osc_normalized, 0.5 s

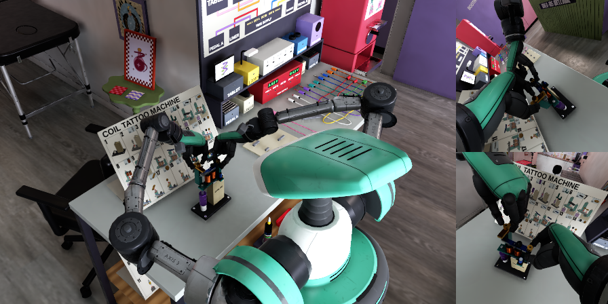R 467 -149 1062, 2 44 -90, 100 4 4, 3, tips 16 33 125, 16 58 126, 7 45 63, -10 43 56, -22 41 51. L 487 -73 1100, -1 -5 -100, 24 97 -5, 9, tips 15 -29 124, 15 -64 126, 7 -43 70, -10 -40 65, -22 -39 57. Base. Camera -223 566 1950, 51 -56 -65, -74 -67 0

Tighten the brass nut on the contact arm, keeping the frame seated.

[0.000, 0.000, 0.000, 0.000, 0.000, 0.000, 0.92, -0.009, -0.150, 0.056, -0.024, 0.150, 0.062, 0.000, 0.000, 0.000, 0.000, 0.000, 0.000, 0.000, 0.000, 0.000, 0.002, 0.000, 0.099, 0.000, 0.000, 0.000, 0.81, 0.000, 0.000, 0.000, 0.000, 0.000, 0.000, -0.005, 0.000, 0.025, 0.000, 0.000, 0.000, 0.004, 0.000, 0.014, 0.000, 0.000, 0.000]
